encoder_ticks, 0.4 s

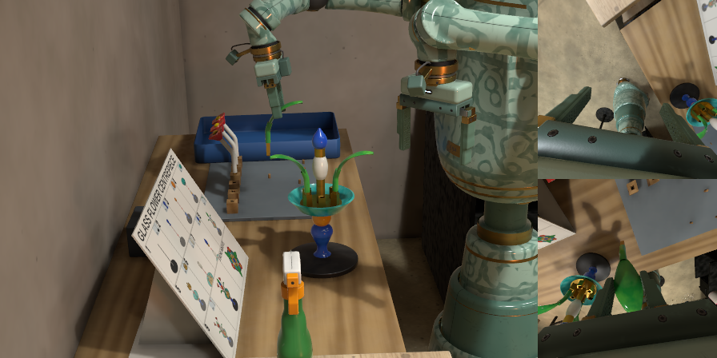R joints 100 41 -97 91 138 -108 -67, 476 -210 290, -14 9 -99, -50 -87 -1, 40. L joints 117 67 -103 110 -118 118 -152, 409 345 361, -1 0 -100, 42 -91 0, 110. Torso joints 424. Base. Camera 1118 1500 847, -31 -88 -37, -94 35 -4
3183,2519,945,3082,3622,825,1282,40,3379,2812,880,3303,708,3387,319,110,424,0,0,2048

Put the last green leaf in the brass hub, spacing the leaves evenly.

3175,2398,1010,3083,3679,665,985,32,3379,2812,881,3304,708,3386,319,110,424,0,0,2048
